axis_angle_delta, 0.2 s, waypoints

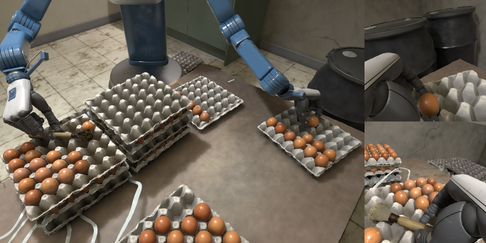R 867 -190 488, 14 47 -87, 99 -4 14, 3, tips 21 50 177, 22 85 178, 9 64 89, -14 60 80, -31 59 72. L 690 813 373, 31 39 -87, 52 -83 -19, 24, tips 22 -36 176, 22 -98 178, 9 -64 89, -15 -61 79, -31 -59 72. Camera 1392 247 1058, -71 0 -70, 0 100 0

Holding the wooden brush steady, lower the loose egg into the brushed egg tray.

right position: 0.0 0.0 0.0; rotation: 0.09 -0.52 0.85 0.4; gripper: 0.0; thumb: 0.1 1.1 -0.3; index: 0.1 -0.9 -0.3; middle: 0.0 0.0 0.0; ring: 0.0 0.0 0.0; little: 0.1 0.0 0.0
left position: 0.0 0.0 -0.4; rotation: -0.30 0.50 -0.81 0.2; gripper: 0.9; thumb: 0.0 -1.0 -0.2; index: 0.1 0.9 -0.2; middle: 0.0 0.0 0.0; ring: 0.0 -0.1 0.0; little: 0.1 0.1 0.1
